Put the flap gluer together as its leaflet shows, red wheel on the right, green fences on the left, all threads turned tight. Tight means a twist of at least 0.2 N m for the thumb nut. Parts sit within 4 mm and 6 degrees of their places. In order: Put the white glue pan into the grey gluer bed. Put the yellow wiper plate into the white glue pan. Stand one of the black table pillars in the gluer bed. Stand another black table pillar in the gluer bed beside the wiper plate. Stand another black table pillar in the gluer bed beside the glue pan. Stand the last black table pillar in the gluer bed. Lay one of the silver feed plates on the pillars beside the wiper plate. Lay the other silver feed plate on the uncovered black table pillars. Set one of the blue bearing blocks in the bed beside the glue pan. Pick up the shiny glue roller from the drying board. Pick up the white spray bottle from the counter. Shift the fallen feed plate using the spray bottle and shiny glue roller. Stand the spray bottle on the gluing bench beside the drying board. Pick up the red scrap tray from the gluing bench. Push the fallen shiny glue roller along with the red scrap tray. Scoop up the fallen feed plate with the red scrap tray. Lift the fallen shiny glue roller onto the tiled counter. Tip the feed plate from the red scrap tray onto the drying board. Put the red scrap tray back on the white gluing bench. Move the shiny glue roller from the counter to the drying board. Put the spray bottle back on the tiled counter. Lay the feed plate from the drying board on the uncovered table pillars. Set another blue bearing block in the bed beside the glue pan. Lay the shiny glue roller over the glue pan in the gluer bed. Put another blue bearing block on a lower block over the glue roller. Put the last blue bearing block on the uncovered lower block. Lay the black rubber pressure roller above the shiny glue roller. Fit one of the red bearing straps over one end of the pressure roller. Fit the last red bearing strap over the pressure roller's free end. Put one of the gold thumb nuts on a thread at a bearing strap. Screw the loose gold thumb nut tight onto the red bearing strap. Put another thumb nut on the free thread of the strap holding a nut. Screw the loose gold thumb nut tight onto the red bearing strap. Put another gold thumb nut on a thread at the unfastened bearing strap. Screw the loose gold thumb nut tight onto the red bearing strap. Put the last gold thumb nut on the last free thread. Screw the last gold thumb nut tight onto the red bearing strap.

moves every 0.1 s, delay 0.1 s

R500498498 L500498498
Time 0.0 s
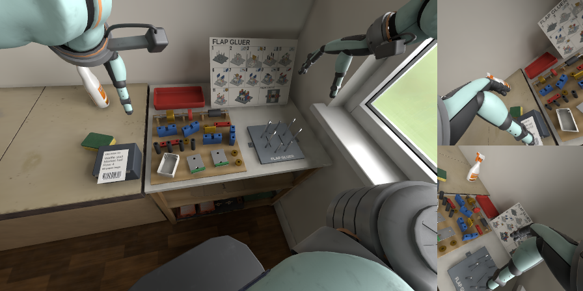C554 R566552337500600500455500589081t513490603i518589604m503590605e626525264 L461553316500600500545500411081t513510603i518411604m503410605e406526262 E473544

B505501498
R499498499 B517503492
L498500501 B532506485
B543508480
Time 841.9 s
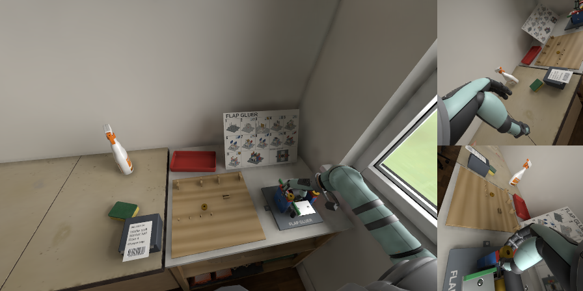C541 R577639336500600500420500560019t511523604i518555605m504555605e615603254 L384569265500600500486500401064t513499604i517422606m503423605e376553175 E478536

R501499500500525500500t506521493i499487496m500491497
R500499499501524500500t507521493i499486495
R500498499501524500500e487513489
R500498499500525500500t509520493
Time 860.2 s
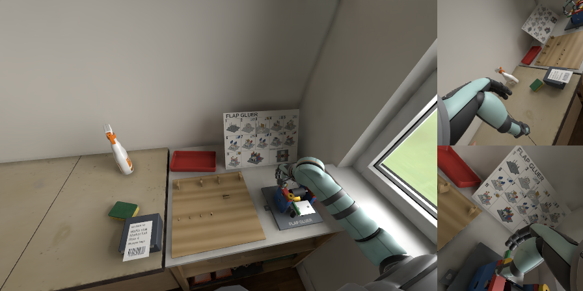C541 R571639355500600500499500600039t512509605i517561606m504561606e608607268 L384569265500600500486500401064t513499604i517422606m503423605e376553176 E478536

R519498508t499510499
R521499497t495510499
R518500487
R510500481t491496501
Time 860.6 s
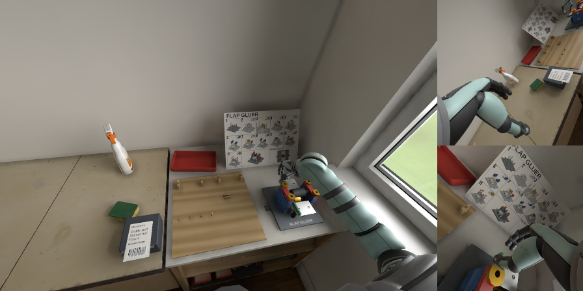C541 R577638358500600500499500600024t522524603i517561606m504561606e609606268 L384569265500600500486500401064t513499604i517422606m503423605e377553175 E478536

R500501480t490489502
R490501483t493483503
R484500491t498482503
R481499500t503486502
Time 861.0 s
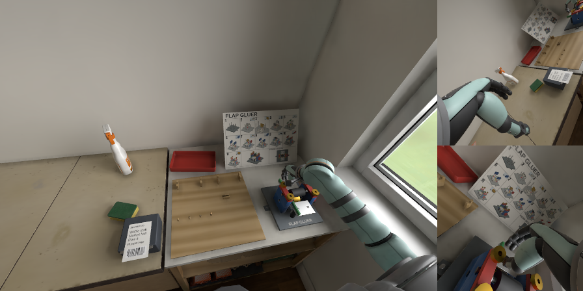C541 R576639352500600500499500600023t506525603i517561606m504561606e610606263 L384569265500600500486500401064t513499604i517422606m503423605e375553175 E478536

R484499509t506492501
R491499516t508498501
R502499517t506502501
R513499514t504508500
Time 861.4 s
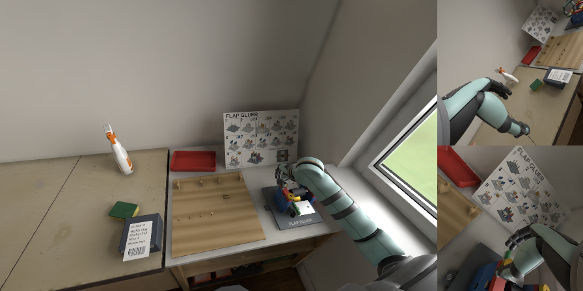C541 R571639355500600500499500600042t510507605i517561606m504561606e607608268 L384569265500600500486500401064t513499604i517422606m503423605e376553176 E478536

R519499507t500511500
R521499497t495512500
R519500488t491508500
R512501481t488500500
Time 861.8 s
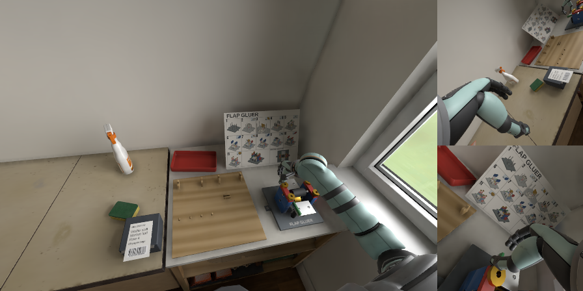C541 R576638358500600500500500600028t526521604i517561606m504561606e609606269 L385569265500600500486500401064t513499604i517422606m503423605e377553175 E478536

R502502480t487491502
R493502482t486481504
R486502488t489474505
R482502495t495467506
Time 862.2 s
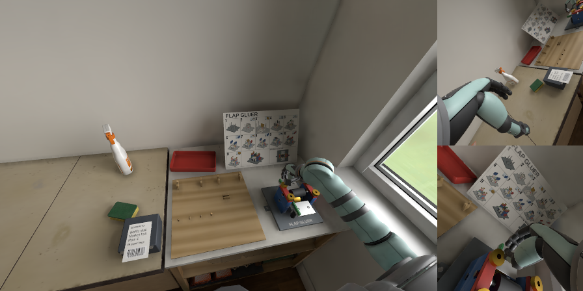C541 R576638352500600501500499600007t511541598i517561606m504561606e610606263 L384569265500600500486500401064t513499604i517422606m503423605e376553174 E478536

R483502503t500462507
R487502509t508460507
R496502511t514461506
R506503509t520465504
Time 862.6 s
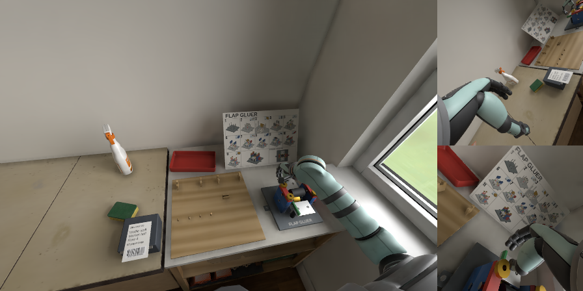C541 R572638356500600500499500600020t494528599i517561606m504561606e607607268 L384569265500600500486500401064t513499604i517422606m503423605e375553175 E478536

R513504502t521470502
R516504492t523476500
R513504484t521481499
R504500480t520491499
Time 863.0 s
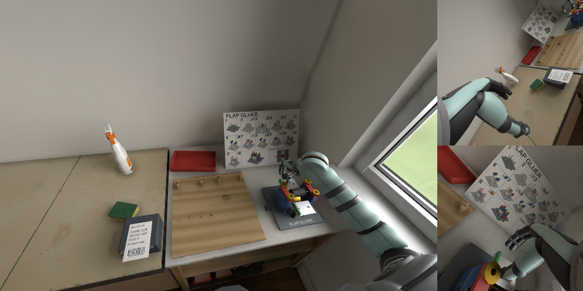C541 R577639358500600499498501600044t506505604i517561606m504561606e609605268 L384569265500600500486500401064t513499604i517422606m503423605e376553175 E478536

R496498482t508506501
R490499488t494519502
R486500495t490521501
R485499501t491516500
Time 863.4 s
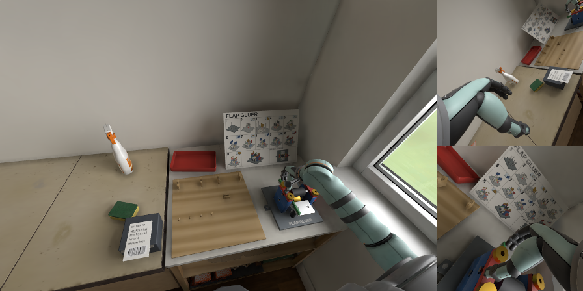C541 R576639352500600500499500600047t522501605i517561606m504561606e610606264 L384569265500600500486500401064t513499604i517422606m503423605e376553176 E478536

R488499508
R493499515
R502499516t499504499
R512498514t498506499
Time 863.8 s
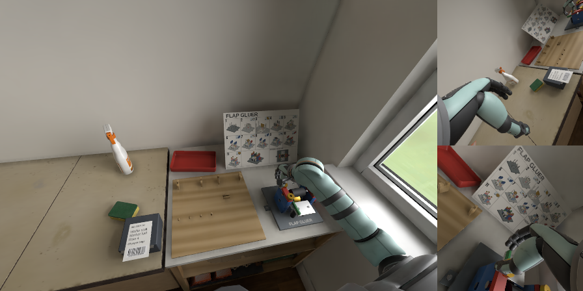C541 R571639355500600500499500600034t514514605i517561606m504561606e607608268 L384569265500600500486500401064t513499604i517422606m503423605e376553175 E478536

R515498510t496506499
R511499504t493504499
hold
Rt495499500
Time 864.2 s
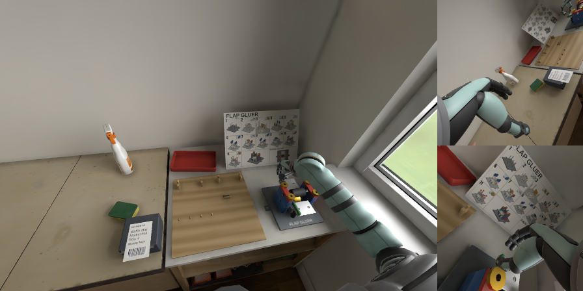C541 R575639360500600500499500600027t515521604i517561606m504561606e608606270 L384569265500600500486500401064t513499604i517422606m503423605e376553175 E478536

Rt496497501
Rt496496501
Rt497495501
Rt498494500
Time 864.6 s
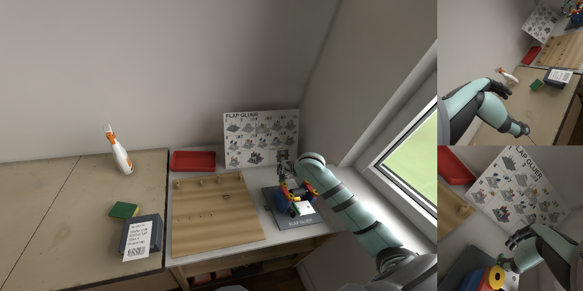C541 R575639360500600500499500600026t512522604i517561606m504561606e608606271 L384569265500600500486500401064t513499604i517422606m503423605e376553175 E478536

hold
Rt499494500
Rt499493501
Rt499492501
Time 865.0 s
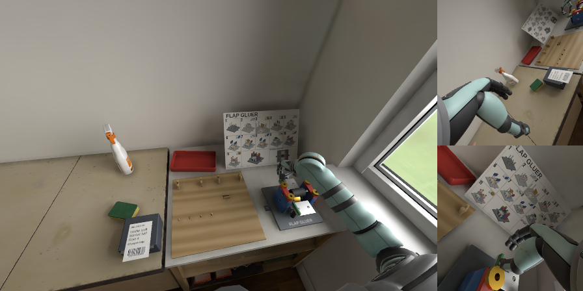C541 R575639360500600500499500600027t511521604i517561606m504561606e608606270 L384569265500600500486500401064t513499604i517422606m503423605e376553175 E478536

hold
Rt500491501
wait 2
R508499492t500490500
R514499486
R510499481t500487501
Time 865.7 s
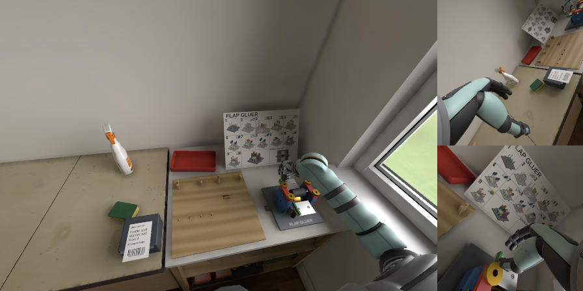C541 R577639358500600500499500600025t512523604i517561606m504561606e609605269 L384569265500600500486500401064t513499604i517422606m503423605e376553175 E478536

R502500479t501486501
R493499483
R487499490t503497500
R484499498t501505500
